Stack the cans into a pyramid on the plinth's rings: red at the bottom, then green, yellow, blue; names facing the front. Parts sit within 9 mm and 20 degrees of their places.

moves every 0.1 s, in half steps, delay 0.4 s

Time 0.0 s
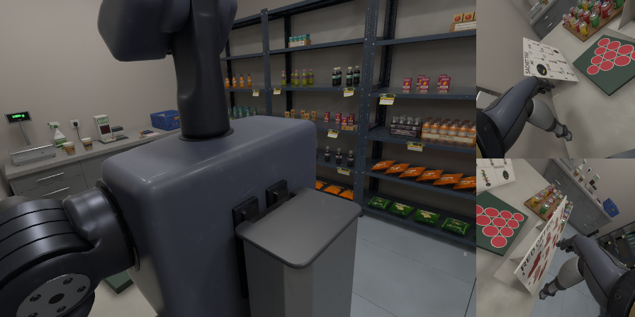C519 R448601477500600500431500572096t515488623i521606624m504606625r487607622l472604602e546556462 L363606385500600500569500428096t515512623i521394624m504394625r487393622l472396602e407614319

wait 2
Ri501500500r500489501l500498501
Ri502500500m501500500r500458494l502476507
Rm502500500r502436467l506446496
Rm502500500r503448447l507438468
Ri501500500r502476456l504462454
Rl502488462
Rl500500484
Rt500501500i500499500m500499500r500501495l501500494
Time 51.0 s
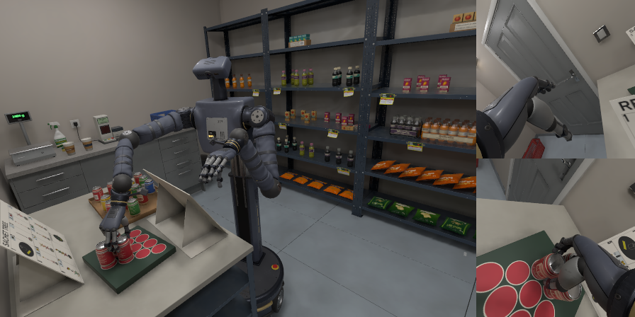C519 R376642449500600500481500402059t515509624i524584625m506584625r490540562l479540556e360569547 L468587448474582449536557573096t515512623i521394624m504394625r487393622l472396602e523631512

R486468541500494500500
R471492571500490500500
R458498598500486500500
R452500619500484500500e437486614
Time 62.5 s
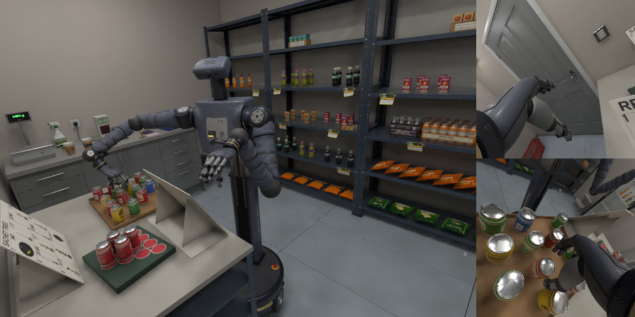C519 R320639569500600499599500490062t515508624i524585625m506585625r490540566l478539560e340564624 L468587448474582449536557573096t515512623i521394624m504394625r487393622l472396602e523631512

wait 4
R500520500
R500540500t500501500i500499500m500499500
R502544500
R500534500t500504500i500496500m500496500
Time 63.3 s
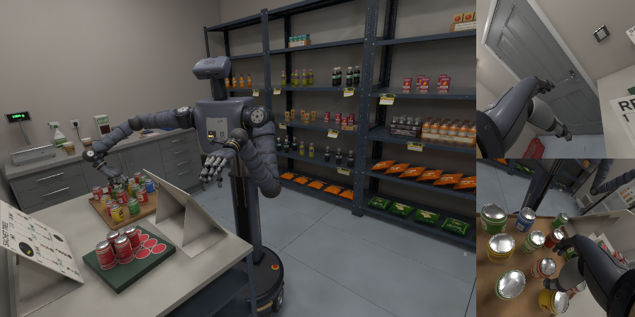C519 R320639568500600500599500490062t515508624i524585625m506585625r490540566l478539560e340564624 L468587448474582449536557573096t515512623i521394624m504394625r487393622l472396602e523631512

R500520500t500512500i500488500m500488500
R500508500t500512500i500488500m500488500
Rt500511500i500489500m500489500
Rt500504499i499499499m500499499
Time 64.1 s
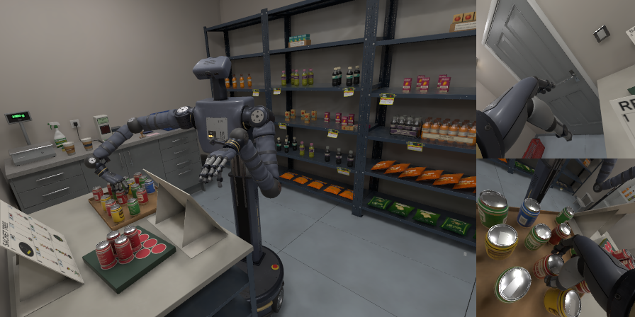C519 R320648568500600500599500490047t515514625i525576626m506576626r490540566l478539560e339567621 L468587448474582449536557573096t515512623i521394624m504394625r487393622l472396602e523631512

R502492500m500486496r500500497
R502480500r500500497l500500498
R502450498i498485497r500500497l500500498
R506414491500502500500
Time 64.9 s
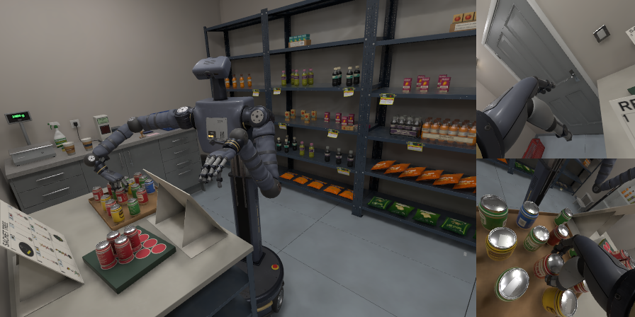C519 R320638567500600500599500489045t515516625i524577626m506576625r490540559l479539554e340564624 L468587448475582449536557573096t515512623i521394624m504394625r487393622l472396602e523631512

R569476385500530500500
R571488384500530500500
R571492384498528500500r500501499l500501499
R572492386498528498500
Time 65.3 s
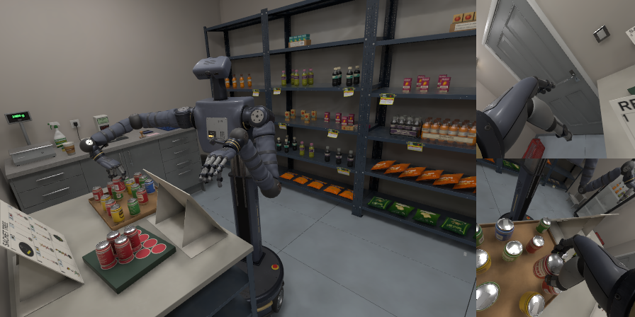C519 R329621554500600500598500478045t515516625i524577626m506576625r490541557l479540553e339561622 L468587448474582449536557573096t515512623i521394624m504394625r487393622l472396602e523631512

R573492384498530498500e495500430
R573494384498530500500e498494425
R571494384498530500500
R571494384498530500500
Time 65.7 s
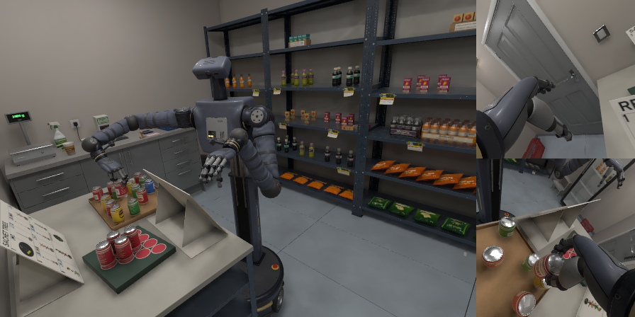C519 R344618529499600501591501458045t515516625i524577625m506576625r490542556l478542551e337561610 L468587448475582449536557573096t515512623i521394624m504394625r487393622l472396602e523631512

R571492382498530500500
R573492382498530500500e520488402
R571492382498530500500e529484399
R571492384498528500500e537484397
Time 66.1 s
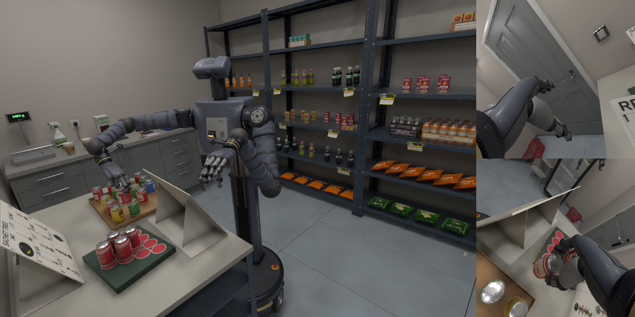C519 R362617501500600501577501437045t515516625i524577625m506576625r490542556l478542550e338561592 L468587448475582449536557573096t515512623i521394624m504394625r487393622l472396602e523631512

R572494386498528500500e547482395
R568494387498530500500
R557494405498530500500
R540494433498530500500
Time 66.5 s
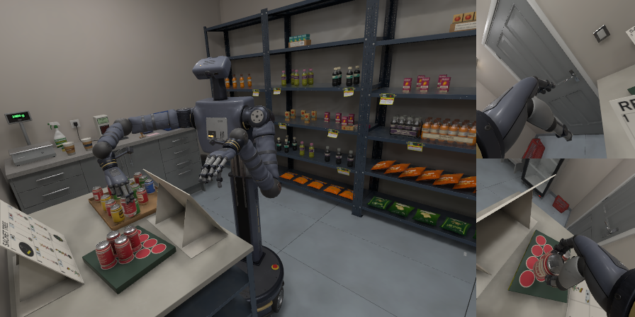C519 R375615479500600501564501423045t515516625i524577625m506576625r490542556l478542550e344558570 L468587448475582449536557573096t515512623i521394624m504394625r487393622l472396602e523631512

R523502461498530502500
R507516484498528502500
R500538498498524500500
R498568500500520500500e505516493
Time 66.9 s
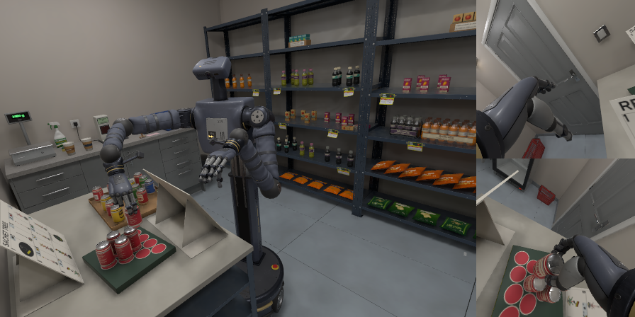C519 R389614458500600501546500411045t515516625i524577625m506576625r490542556l478542550e354554552 L468587448475582449536557574096t515512623i521394624m504394625r487393622l472396602e523631512

R500586500500512500500e508528488
R502588500e510536488
R500574502500502500500
R500546502
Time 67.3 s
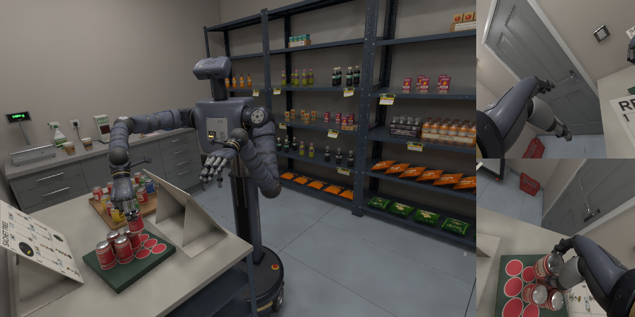C519 R391620454500600500528500404045t515516625i524577625m506576625r490542556l478542550e356555550 L468587448474582449536557573096t515512623i521394624m504394625r487393622l472396602e523631512

R500518500
R500504502
hold
R500498500
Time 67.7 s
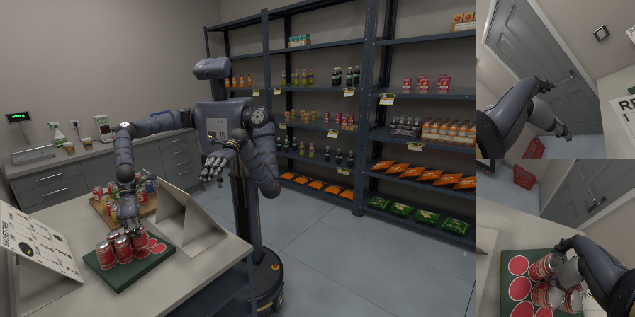C519 R391638454500600501524501403045t515516625i524577625m506576625r490542556l478542550e358562548 L468587448474582449536557574096t515512623i521394624m504394625r487393622l472396602e523631512

hold
R500502500
R498510500
R496514501
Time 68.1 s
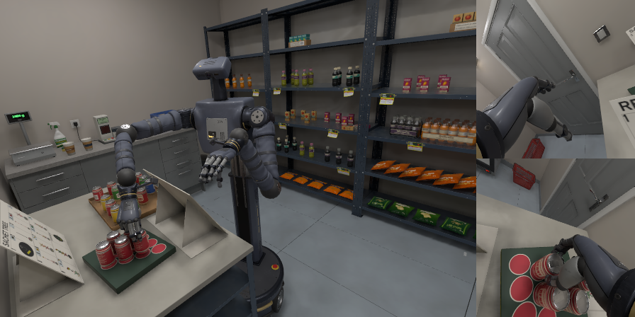C519 R391638454500600501524501403045t515516625i524577625m506576625r490542556l478542550e358562548 L468587448474582449536557573096t515512623i521394624m504394625r487393622l472396602e523631512

R494514501
R496510501t501514498i499493499m500493499
R498506500t499500500i500499500m500499500
R500504502t500499500i500502500m500502500
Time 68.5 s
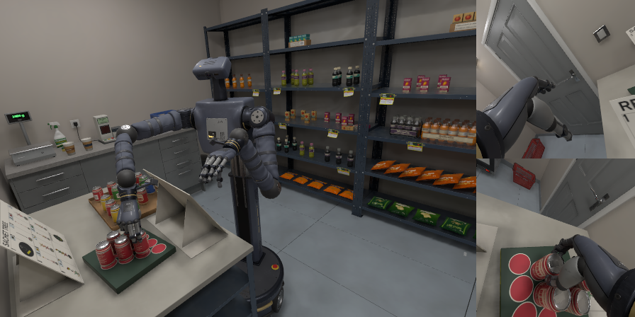C519 R390641454500600501524501403045t515516625i524577625m506576625r490542556l478542550e358564548 L468587448474582449536557573096t515512623i521394624m504394625r487393622l472396602e523631512

Rt500498500i500503500m500503500
R500504502500500500500t500497500i500504500m500504500
Rt501494500i500506500m500506500r500499502l500499501
Rt501496500i500504500m500504500r500497503l501498505
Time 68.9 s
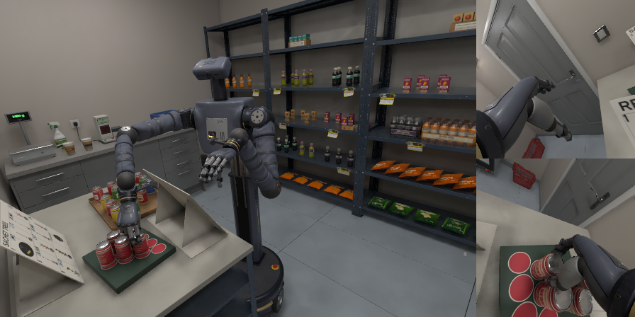C519 R390642454500600500524500403048t514514625i524578625m506577625r490542556l478542550e359565548 L468587448474582449536557573096t515512623i521394624m504394625r487393622l472396602e523631512

Rt500498500r500498506l500498504
R500496500t500499500i499502500m500502500l501498506
R500484500m500502500r500500503
R500466500r500500502l501500504
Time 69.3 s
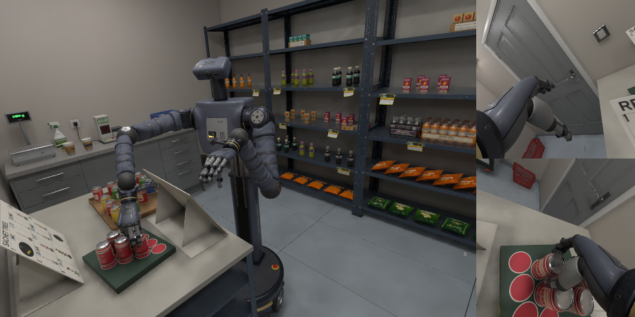C519 R390642454500600500524500403059t515509625i524583625m506583625r490541558l478541552e358565548 L468587448474582449536557573096t515512623i521394624m504394625r487393622l472396602e523631512

R500436500r500500502l500500502e493460505
R498420502r500500502
R489436516r500500502l500500501
R477468537r500500502
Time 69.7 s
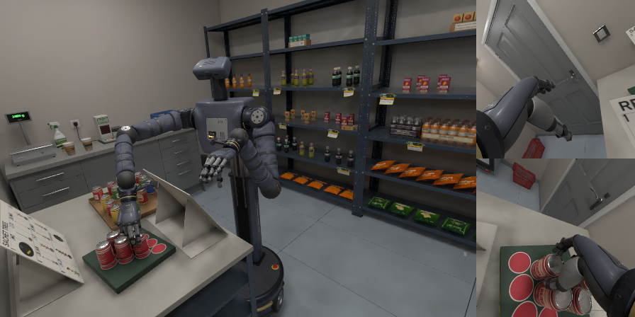C519 R390639454500600500524500403061t515509625i523585625m506585625r490540563l479539558e358563548 L468587448474582449536557573096t515512623i521394624m504394625r487393622l472396602e523631512

R455490564
R438504589e447490584
R429510605e444496602
R428510610e450500611
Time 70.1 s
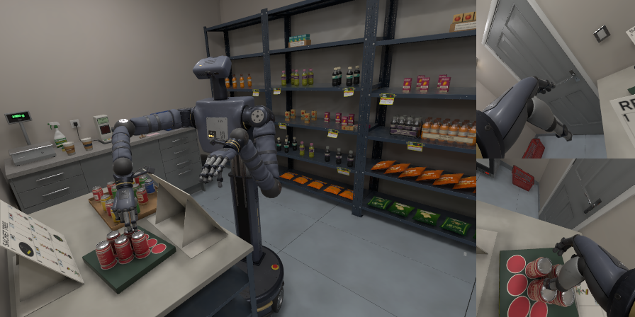C519 R386626460500600500524500403062t515508625i523585625m506585625r490540565l478539560e354556553 L469587448474582449536557573096t515512623i521394624m504394625r487393622l472396602e523631512

R428510612e459504616
R428512610e468504620
R427510608
R426510610502502500500
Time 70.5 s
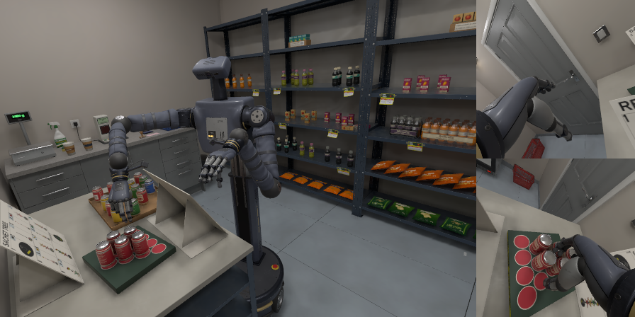C519 R371628482500600500524500403062t515508625i523585625m506585625r490540566l479539560e342555574 L468587448474582449536557573096t515512623i521394624m504394625r487393622l472396602e523630512

R426512610
R428512610
R428510610
R427510608
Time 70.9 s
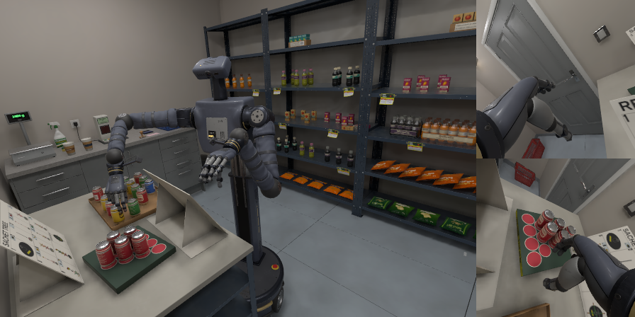C519 R357630503500600500523500403062t515508625i523585625m506585625r490540566l479539560e337557601 L468587448474582449536557573096t515512623i521394624m504394625r487393622l472396602e523631512

R425510608
R426510610
R426510610500500500500
R425510608
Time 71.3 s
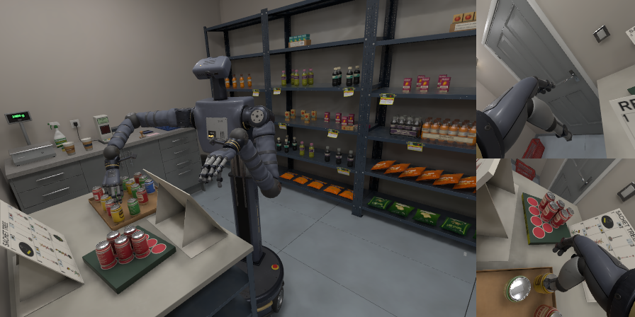C519 R341632527500600500523500403062t515508625i523585625m506585625r490540566l479539560e340560625 L468587448474582449536557573096t515512623i521394624m504394625r487393622l472396602e523631512

R425512608e529508555 Le500500500
R425512608
R425510608
R426510612
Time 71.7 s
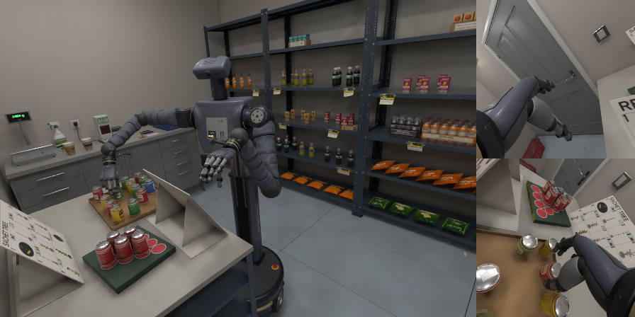C519 R322635553500600500523500403062t515508625i523585625m506585625r490540566l479539560e347560641 L468587448474582449536557573096t515512623i521394624m504394625r487393622l472396602e523631512

R428510610
R429512605502502502500
R433510598
R443508584
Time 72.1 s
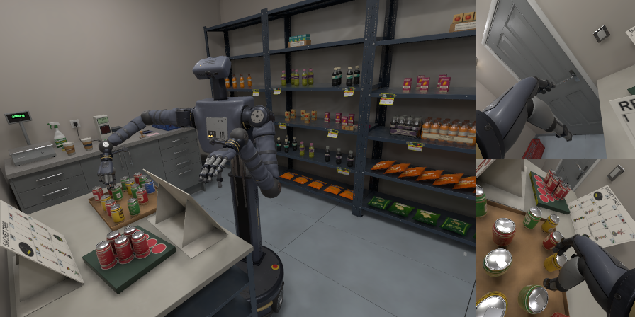C519 R308637574500600499523499403062t515508625i523585625m506585625r490540566l479539560e352562650 L468587448474582449536557573096t515512623i521394624m504394625r487393622l472396602e523631512

R462506554
R481502526
R494500509500500500500
hold
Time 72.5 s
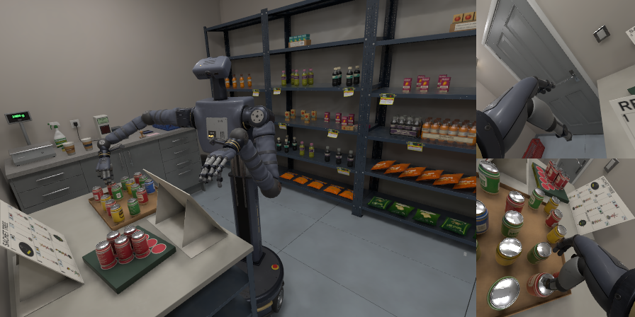C519 R293639597500600500522500402062t515508625i523585625m506585625r490540566l479539560e351562649 L468587448474582449536557573096t515512623i521394624m504394625r487393622l472396602e523631512

hold
hold
R500524500
R500546500m500499500
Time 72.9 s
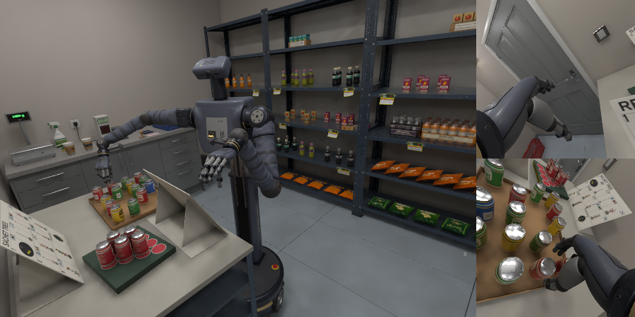C519 R291639599500600500522500402062t515508625i523585625m506585625r490540566l479539560e350562648 L468587448474582449536557573096t515512623i521394624m504394625r487393622l472396602e523631512

R498548498t500505500i500498500m500497500r500500499l500500499
R500538498t500502500i500497500r500501500l501500500
R500524500t500510500i500489500m500489500
R500510502t500511500i500488500m500488500r500500501
R500504502i500488500m500489500
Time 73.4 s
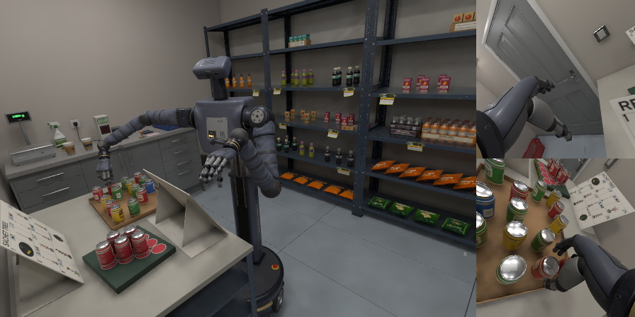C519 R291646599500600500522500402060t515509625i523585625m506584625r490540566l478539560e348562644 L468587448474582449536557573096t515512623i521394624m504394625r487393622l472396602e523631512

Rt500504499i500499499m500498499
Rt501515498i499496499m500495498r500500497l500500498
Rt502525495i499491498m499491496
R500500500t502526494i499488498m499489496r500500497l500500497
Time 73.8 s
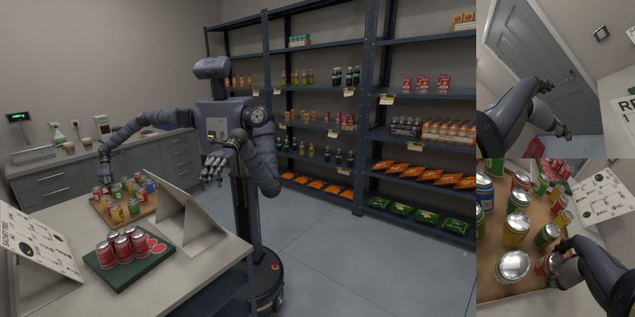C519 R291650599500600500522500402047t515514625i524577626m506576626r490540566l479539560e347562642 L468587448474582449536557573096t515512623i521394624m504394625r487393622l472396602e523631512

Rt502527494i499486498m500486496r500500497l501500497
R500492498i498485498r500500497
R500476500r500500497l501500498
R502446500r500500497l500500498
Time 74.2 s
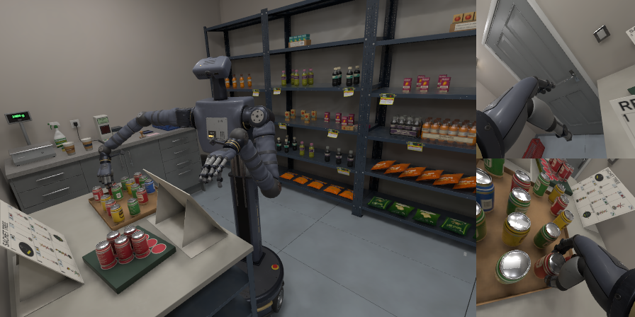C519 R291650599500600500522500402046t515516625i524577625m506576625r490540564l479539558e347562642 L468587448474582449536557573096t515512623i521394624m504394625r487393622l472396602e523631512

R502410500
R504386497r500501497l500500498
R506382497
R517406480502496500500
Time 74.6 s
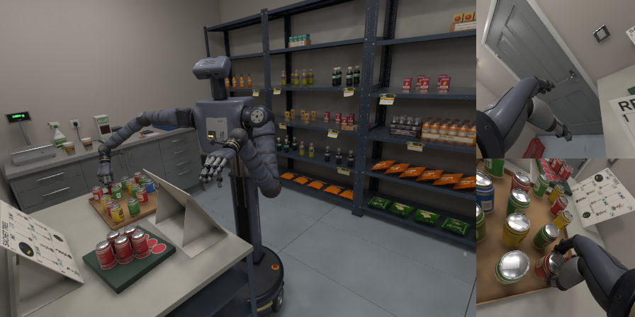C519 R291647599500600500522500402045t515516625i524576626m506576625r490540560l480539555e349562645 L468587448475582449536557574096t515512623i521394624m504394625r487393622l472396602e523631512

R538442452500490498500r499501499l500501499
R559472423500484498500
R575488404500480500500
R587494393500478500500r500501499l500501499
